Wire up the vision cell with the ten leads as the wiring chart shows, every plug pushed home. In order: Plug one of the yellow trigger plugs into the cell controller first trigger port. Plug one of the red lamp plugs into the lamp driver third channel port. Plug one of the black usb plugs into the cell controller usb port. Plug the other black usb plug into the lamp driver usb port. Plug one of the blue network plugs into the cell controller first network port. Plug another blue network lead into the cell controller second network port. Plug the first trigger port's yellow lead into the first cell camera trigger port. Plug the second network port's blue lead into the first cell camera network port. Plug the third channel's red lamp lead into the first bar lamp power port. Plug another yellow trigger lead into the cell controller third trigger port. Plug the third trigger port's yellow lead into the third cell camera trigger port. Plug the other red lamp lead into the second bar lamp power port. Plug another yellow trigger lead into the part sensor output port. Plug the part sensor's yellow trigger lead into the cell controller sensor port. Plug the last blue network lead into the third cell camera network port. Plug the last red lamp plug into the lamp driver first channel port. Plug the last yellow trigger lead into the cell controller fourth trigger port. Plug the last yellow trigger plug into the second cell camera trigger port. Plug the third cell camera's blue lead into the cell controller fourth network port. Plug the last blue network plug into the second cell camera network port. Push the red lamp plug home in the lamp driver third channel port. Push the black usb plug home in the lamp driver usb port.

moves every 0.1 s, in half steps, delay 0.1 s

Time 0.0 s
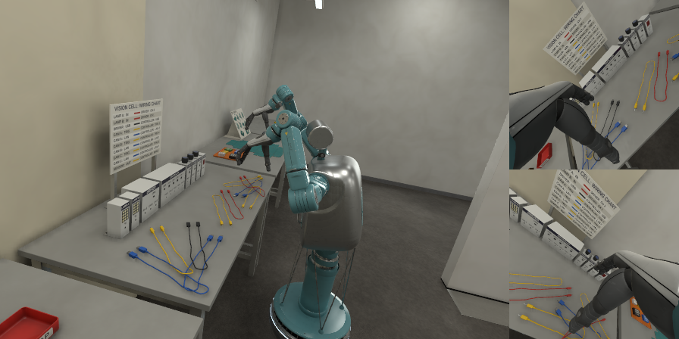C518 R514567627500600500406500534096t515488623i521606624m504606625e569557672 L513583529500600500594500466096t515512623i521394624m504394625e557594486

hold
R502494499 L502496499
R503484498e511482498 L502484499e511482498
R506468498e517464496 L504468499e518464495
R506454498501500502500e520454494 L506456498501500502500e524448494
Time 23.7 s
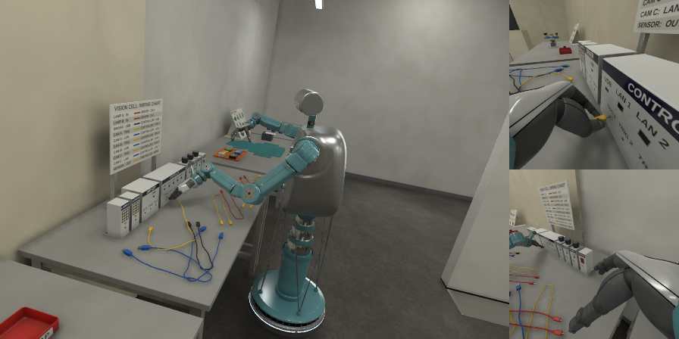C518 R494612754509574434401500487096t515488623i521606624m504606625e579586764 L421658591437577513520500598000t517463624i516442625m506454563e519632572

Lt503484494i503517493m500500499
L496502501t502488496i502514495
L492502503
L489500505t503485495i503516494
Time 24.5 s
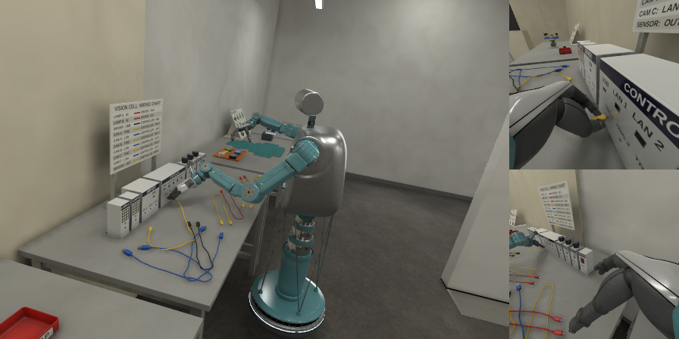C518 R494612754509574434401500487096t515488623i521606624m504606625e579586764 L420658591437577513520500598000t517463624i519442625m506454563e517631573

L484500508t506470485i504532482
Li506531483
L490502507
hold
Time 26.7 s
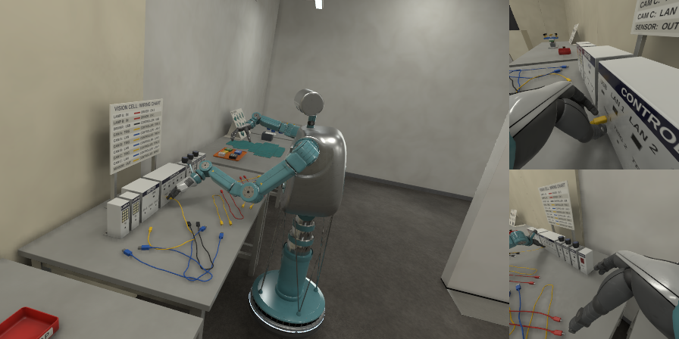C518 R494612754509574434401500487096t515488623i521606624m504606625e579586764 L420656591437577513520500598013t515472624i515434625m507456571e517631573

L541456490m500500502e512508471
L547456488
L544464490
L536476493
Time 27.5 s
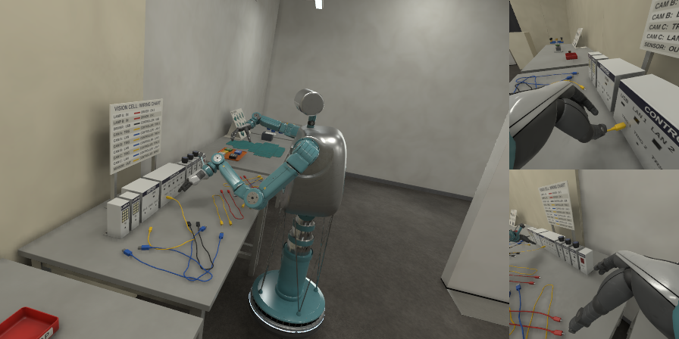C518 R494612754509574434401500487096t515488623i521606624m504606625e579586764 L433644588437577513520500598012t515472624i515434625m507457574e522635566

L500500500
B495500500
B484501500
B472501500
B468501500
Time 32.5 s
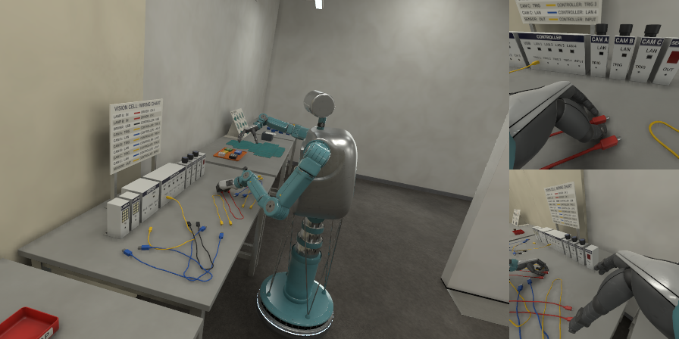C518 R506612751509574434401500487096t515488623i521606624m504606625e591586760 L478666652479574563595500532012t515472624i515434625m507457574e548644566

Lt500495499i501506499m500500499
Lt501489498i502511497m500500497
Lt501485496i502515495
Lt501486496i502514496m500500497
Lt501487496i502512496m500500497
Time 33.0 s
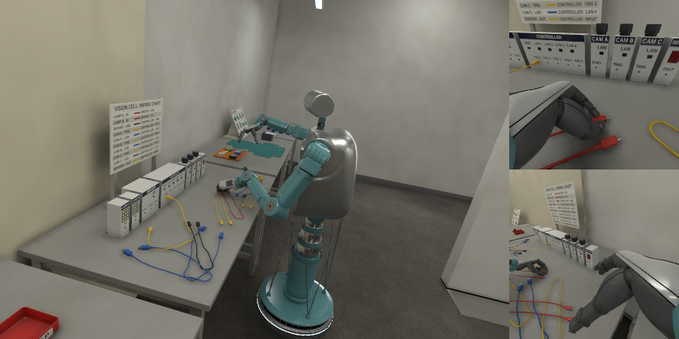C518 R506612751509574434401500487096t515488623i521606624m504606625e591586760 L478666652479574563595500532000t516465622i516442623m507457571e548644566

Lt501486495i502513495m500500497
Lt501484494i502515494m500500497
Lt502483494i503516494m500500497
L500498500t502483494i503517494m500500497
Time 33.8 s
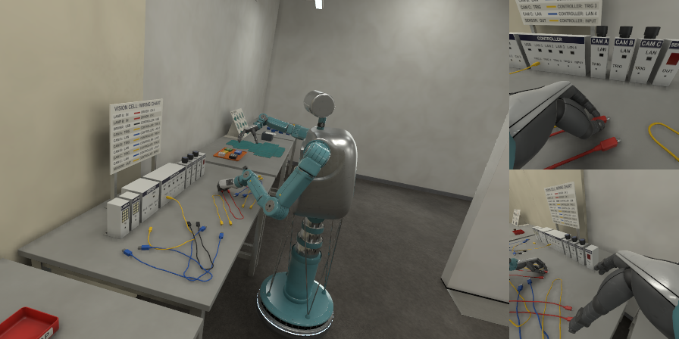C518 R506612751509574434401500487096t515488623i521606624m504606625e591586760 L478665652478574563595500532000t516464623i516443624m507456564e547643566

L500462500t503477491i505523490m500499499
L500456500t503477490i504523489
L500462500t503476490i504524489
L500472500i505525488
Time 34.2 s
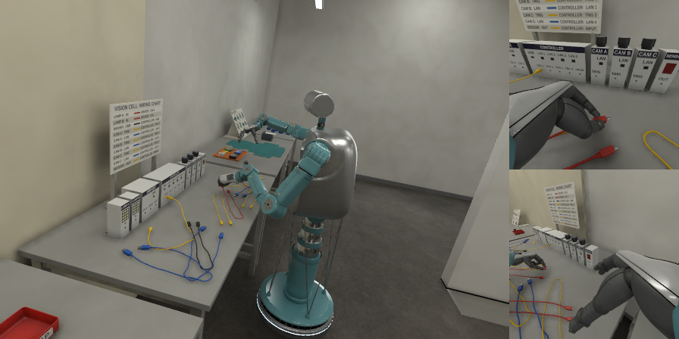C518 R506612751509574434401500487096t515488623i521606624m504606625e591586760 L478657652479574563595500532000t515464623i516443625m507455563e545642566

Lt503475489i504525487
L501496502i504526487
Lt504473488
Li505527486
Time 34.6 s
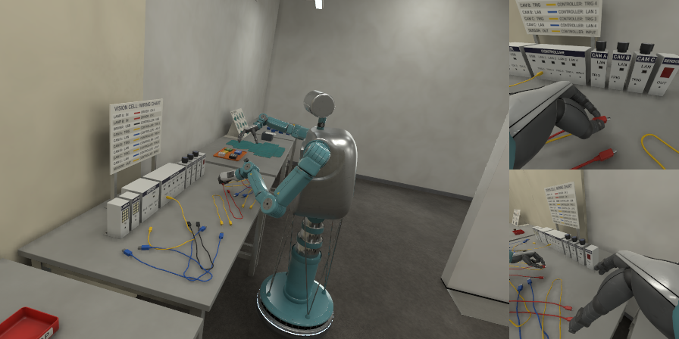C518 R506612751509574434401500487096t515488623i521606624m504606625e591586760 L478654652479574563595500532000t515464623i517443624m507455563e544642567

Lt505472487
L493498490500498500500i505528485
L485496474500492500500t505471486
L476492456500484500500t504470485i506529484e496496483
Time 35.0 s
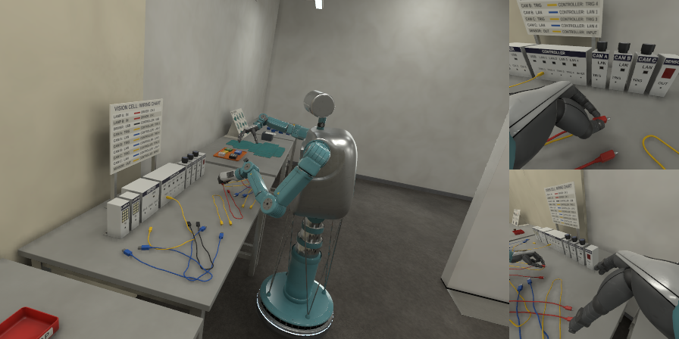C518 R506612751509574434401500487096t515488623i521606624m504606625e591586760 L477654650478574563594500533000t516464623i516443624m507455563e544642567

L467486443500478500500
L459482431500474500500
L454482420500472500500
L450480413500468500500e492492477
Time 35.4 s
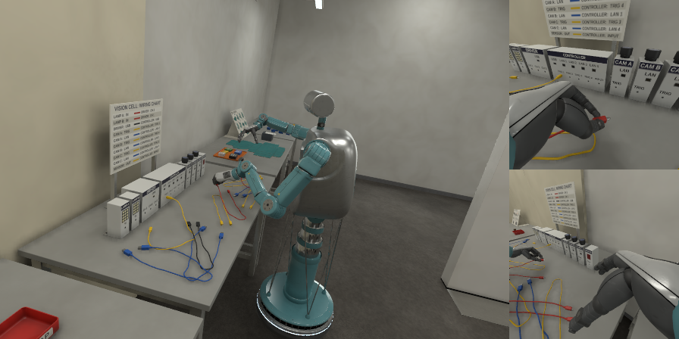C518 R506612751509574434401500487096t515488623i521606624m504606625e591586760 L469651637468574559587500548000t515463623i516443624m507455563e543641563

L449480411500468500500e487490477
L449480411500468500500e488490482
L449486411498466501500e487490484
L449490411498466501500
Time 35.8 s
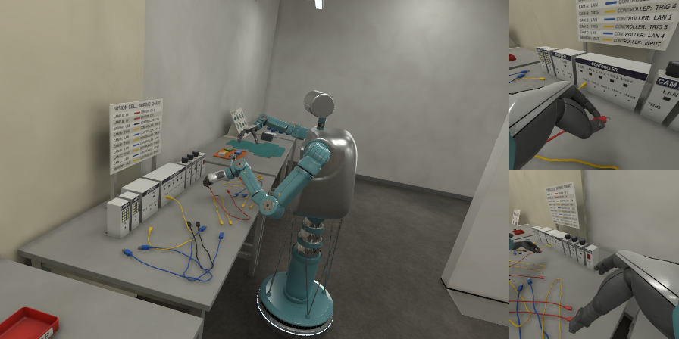C518 R506612751509574434401500487096t515488623i521606624m504606625e591586760 L458646618455574550574499567000t515463623i516443624m507455563e541639558

L448492410500466500500
L448496410500466500500
L449500411500468500500e485486491
L449506411500468500500e480484492
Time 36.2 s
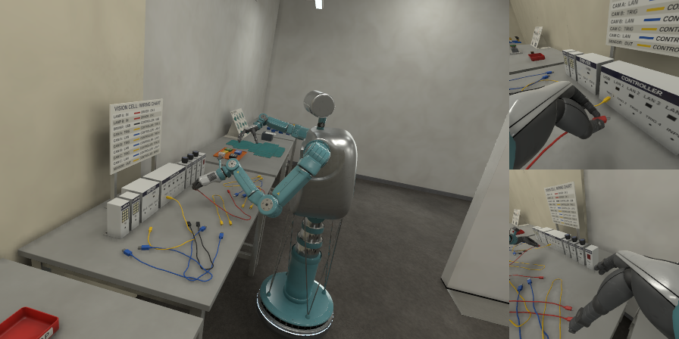C518 R506612751509574434401500487096t515488623i521606624m504606625e591586760 L446645598444574537555499584000t515463623i516443624m507455563e539637556

L447508413498466501500e478482495
L447512413498466501500t505470485i506530483
L446514414500468500500
L446520421500470500500
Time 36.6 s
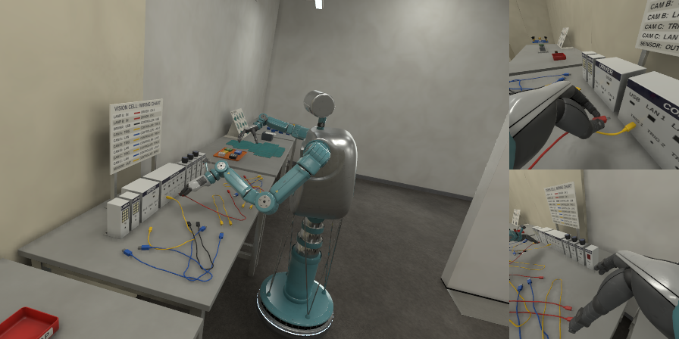C518 R506612751509574434401500487096t515488623i521606624m504606625e591586760 L436647581437574524536500593000t515463623i516443624m507455563e534633555

L444526436498472501500
L446532459498476501500
L452534479500482500500
L463530495500490500500
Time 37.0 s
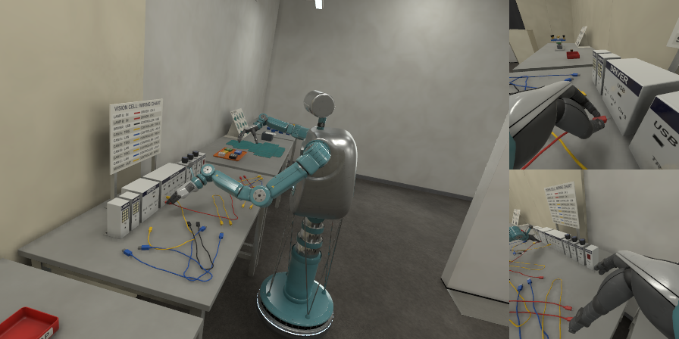C518 R506612751509574434401500487096t515488623i521606624m504606625e591586760 L423653566434574510515500599000t515463623i516443624m507455563e528628559

L476524504
L486514504
hold
hold
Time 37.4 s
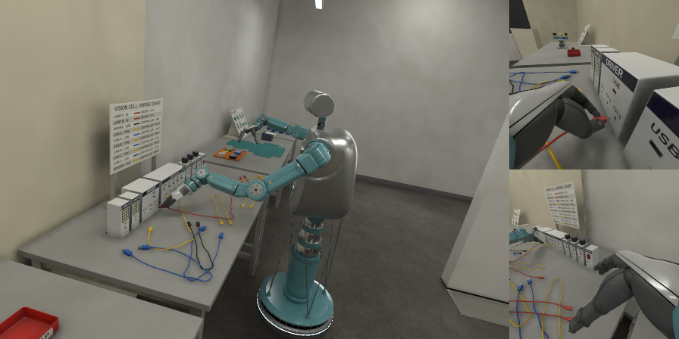C518 R506612751509574434401500487096t515488623i521606624m504606625e591586760 L418658566434574508512500599000t515463623i516443624m507455563e523624565

hold
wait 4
L497502502
L492502503
L492500503
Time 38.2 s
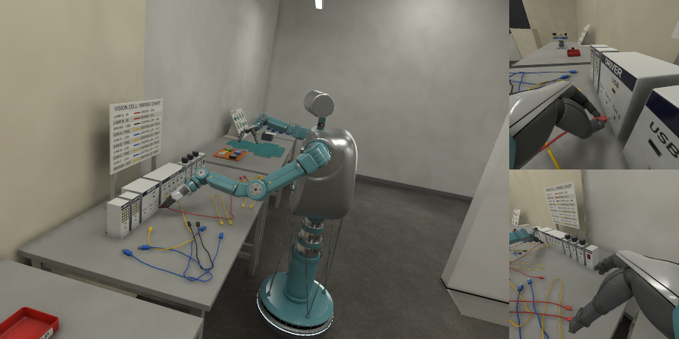C518 R506612751509574434401500487096t515488623i521606624m504606625e591586760 L418658566434574508512500599000t515463623i516443624m507455563e523624565

L492500503
L492500503
L492500503
L492500503500502500500
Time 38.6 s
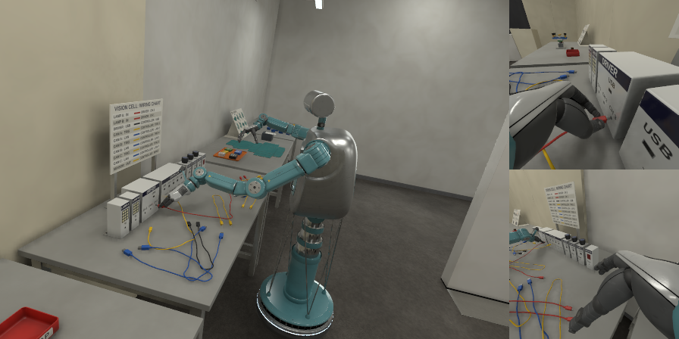C518 R506612751509574434401500487096t515488623i521606624m504606625e591586760 L416658566434574508512500599000t515463623i516443624m507455563e521622566

L492500503
L494500502
Lt506470485
hold
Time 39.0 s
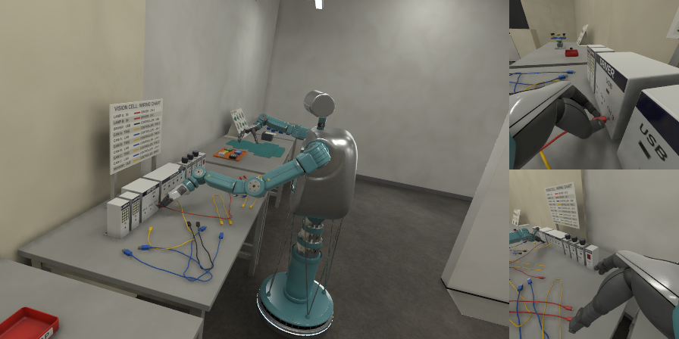C518 R506612751509574434401500487096t515488623i521606624m504606625e591586760 L415658567434574509513500599000t515463623i516443624m507455563e520621567

hold
L494500502
L489500505
L487500506500500500500
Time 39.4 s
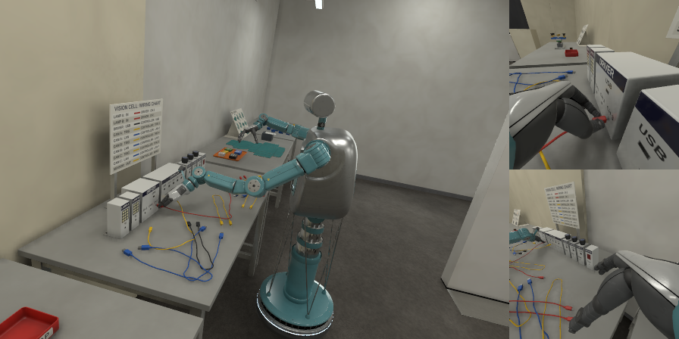C518 R507612751509574434401500487096t515488623i521606624m504606625e591586760 L415658567434575508513500599000t515463623i516443624m507455563e520621567

L486500507
L484502508
L484502508
L488500508
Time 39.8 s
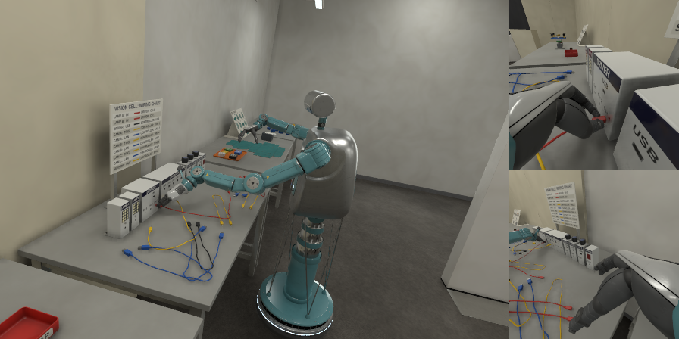C518 R507612751509574434401500487096t515488623i521606624m504606625e591586760 L413658567434575508512500599000t515463623i516443624m507455563e518618569

L488500508
hold
Lt508471486
hold
L493500504
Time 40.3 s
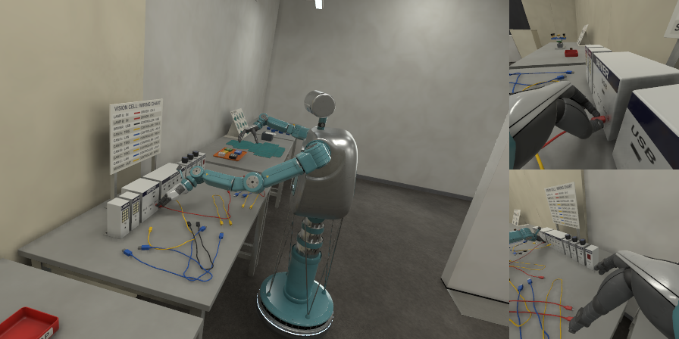C518 R507611751509574434401500487096t515488623i521606624m504606625e591586760 L413658567434575508512500599000t514462623i516443625m507455563e518618570

L500500500
L502500499t504485494i503517493
Lt499500500i499500500
Lt499501500i500499500
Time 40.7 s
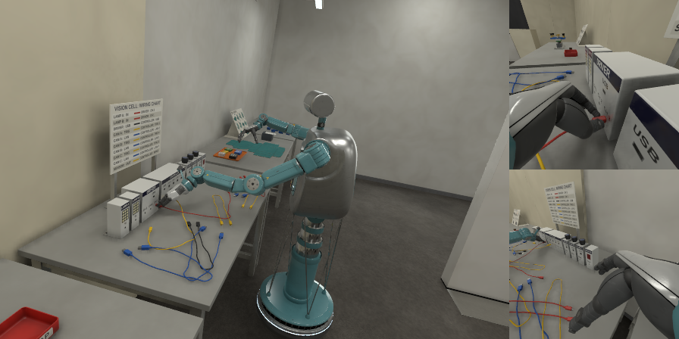C518 R506612751509574434401500487096t515488623i521606624m504606625e591586760 L414658567434575509513500599000t515463623i516442625m507455563e519619569

Lt499501500i500498500
Lt500501500i500499500
Lt500502500i500498500
Lt500507500i499495500m500501504
Lt501507501i499494500
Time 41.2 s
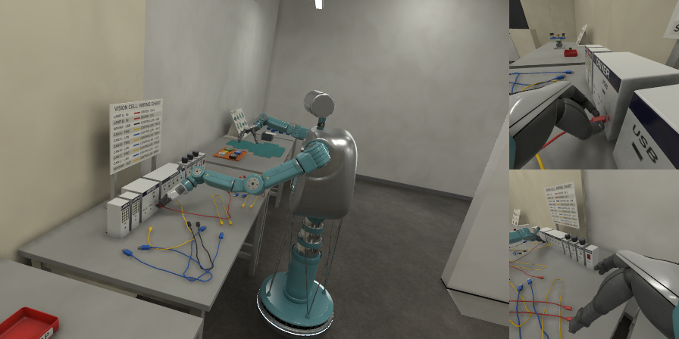C518 R506612751509574434401500487096t515488623i521606624m504606625e591586760 L413658567434574509513500599003t514465623i516439625m507455563e519619569

Li499496500m499501508
hold
L504496499
L509490499m500499503
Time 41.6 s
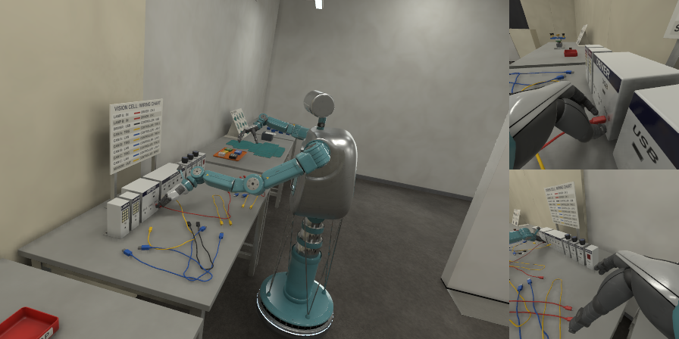C518 R506612751509574434401500487096t515488623i521606624m504606625e591586760 L414658567434574509513500599012t515472624i515434625m506457570e519619569

L516478495m500500502
L524466494m500500502e515518468
L535458491m500500502
L546456489
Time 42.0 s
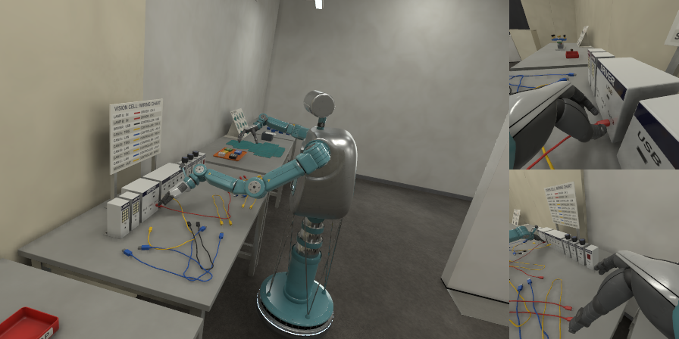C518 R506612751509574434401500487096t515488623i521606624m504606625e591586760 L417653566434574509513500599013t515473624i515434625m506457572e521622565

L548460490
L542470491
L529484493
L512494497
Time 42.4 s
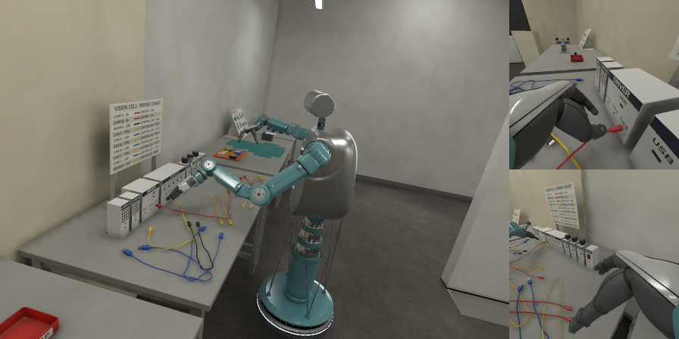C518 R506612751509574434401500487096t515488623i521606624m504606625e591586760 L426645564434574509513500599013t515473624i515434625m506457574e527627558

hold
L500500500
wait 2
Lt500504501i500495501
Lt500516502i499482502
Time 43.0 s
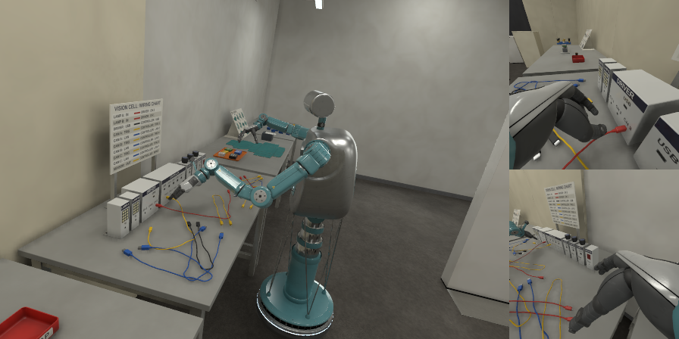C518 R506612751509574434401500487096t515488623i521606624m504606625e591586760 L428644564434574509513500599013t515473624i515434625m506457574e528628557

Lt500529501i499469500
Lt500533499i500467498
Lt500526497i501477497
hold
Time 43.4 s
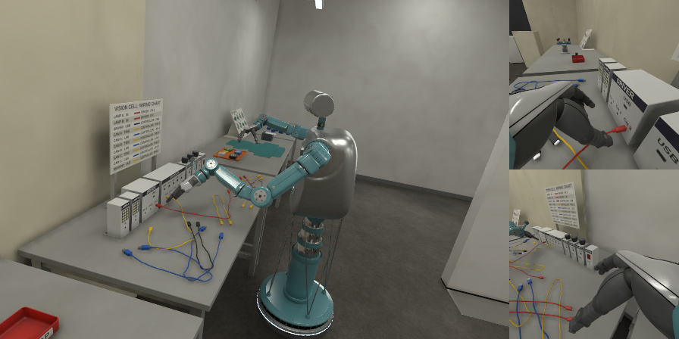C518 R506612751509574434401500487096t515488623i521606624m504606625e591586760 L428644564434574509513500599052t515497626i514405626m506456574e528628557

hold
hold
L507502493500506500500t501498501i500504501
L516504487500514500500t501492501i500509501
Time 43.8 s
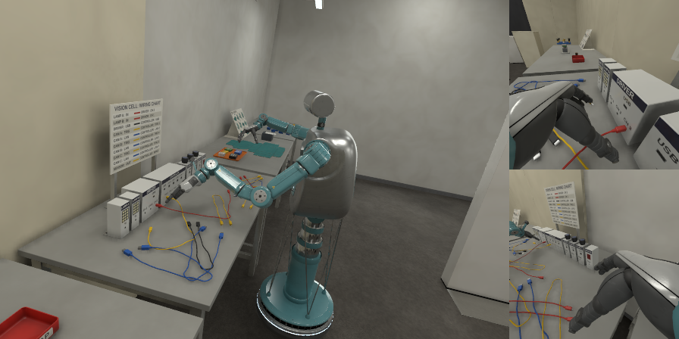C518 R506612751509574434401500487096t515488623i521606624m504606625e591586760 L428644564434574509513500599070t515511623i515396624m506456574e528628557

L523506480500520500500t500489501i500512501
L528506477500526500500t500487500
L535508472500530500500t500490500e547508426
L538508470500534500500t500495499i500505491
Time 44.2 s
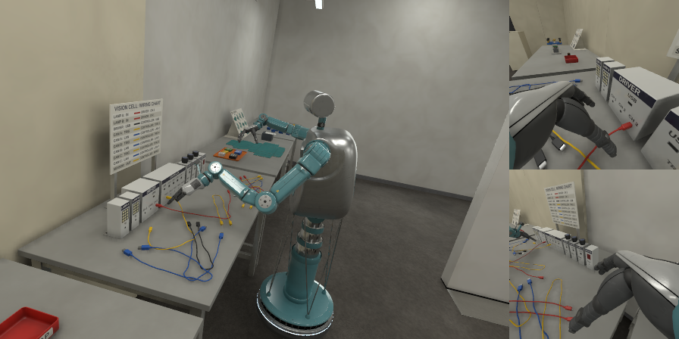C518 R506612751509574434401500487096t515488623i521606624m504606625e591586760 L433645561436575517526500596054t515502625i515410627m506456574e534631548

L538508470500536500500t500499497i500509486
L538508470502536499500t500496494i501511483
L538508470502536499500t501490486i501509488
L538508470500534500500t500489484i501510495
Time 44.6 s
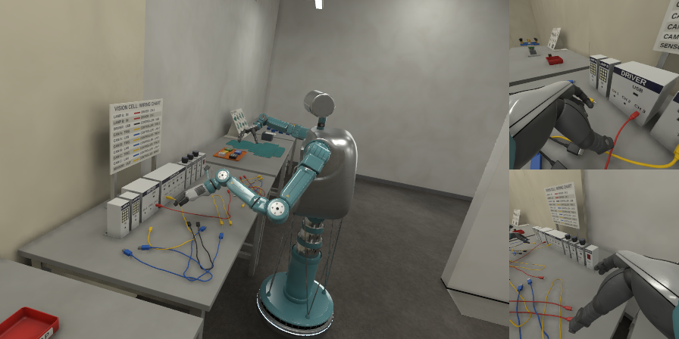C518 R506612751509574434401500487096t515488623i521606624m504606625e591586760 L441647555442575533550500587042t515495623i516420613m506456574e546631531

L538508470500534500500t500490487i501510499
L538508470500536500500t501490493i501505499
L538508470500536500500t501490498i501505500
L536508471502536499500t500496499
